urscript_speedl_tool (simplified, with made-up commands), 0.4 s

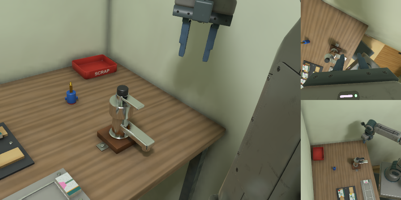R 119 210 524, 0 100 1, 96 0 -27, 40. Camera 452, 6 54 84, 99 -12 0

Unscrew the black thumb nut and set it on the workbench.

speedl(in_tool([-0.094, -0.165, 0.073, 0.01, -0.01, 1.82]), a=5)
rq_move(162)
